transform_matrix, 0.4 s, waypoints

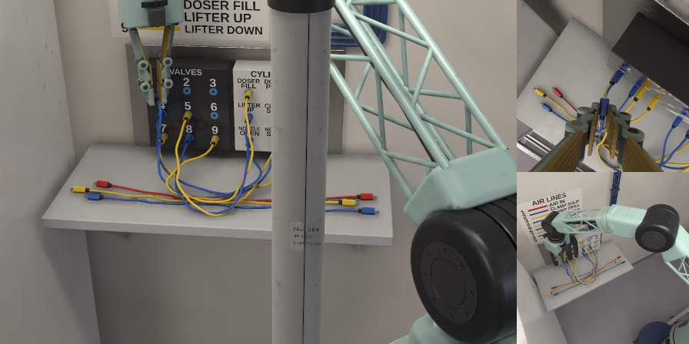R 860 566 203, 4 3 -100, 45 -90 0, 13. Camera -681 175 856, 87 10 -48, 10 -99 -1
matrix: 0.894 0.446 0.043 0.860 0.445 -0.895 0.025 0.566 0.049 -0.004 -0.999 0.203; gripper: 0.013

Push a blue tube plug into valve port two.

matrix: 0.985 0.166 0.050 0.875 0.167 -0.986 0.002 0.525 0.049 0.006 -0.999 0.203; gripper: 0.008
